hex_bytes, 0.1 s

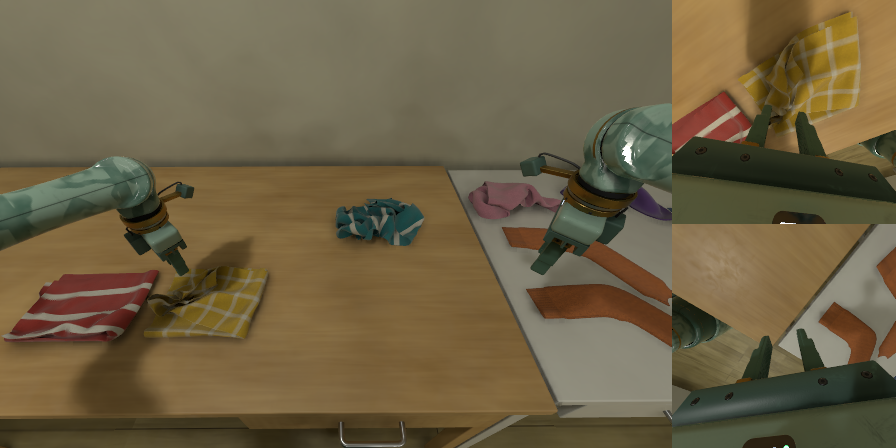R 341 378 301, 0 100 0, 65 0 76, 36. L -330 488 373, 1 100 0, 75 -1 -66, 34. Base. Head 0 45. Camera 1409, 0 71 71, 100 0 0

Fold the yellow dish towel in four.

800800800800800800AD57FD7AB7FA7F980C8DDAFF800800800800800
